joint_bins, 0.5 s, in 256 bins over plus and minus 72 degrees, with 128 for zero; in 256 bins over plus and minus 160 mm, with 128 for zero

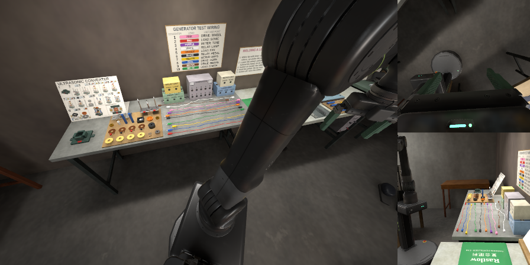R joints 41 18 73 0 89 -41, 350 -342 402, 0 0 -100, 0 -100 0, 110. Torso joints 477. Base. Head 18 47. Camera -95 24 718, 65 21 -73, 31 -95 0

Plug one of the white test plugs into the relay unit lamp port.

128 128 128 128 128 128 255 128 163 85 153 128 128
